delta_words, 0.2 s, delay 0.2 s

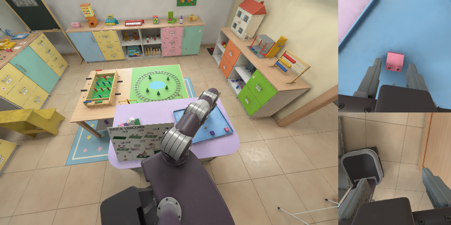R 527 644 -303, 0 100 0, 42 0 -91, 94. L 347 850 593, 1 100 1, 75 0 -66, 45. Base. Head 65 56. Camera 1676, 0 83 56, 100 0 0

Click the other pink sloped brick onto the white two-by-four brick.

R right 0 tipaway 0 L right 1 down 19 away 1 B500500500
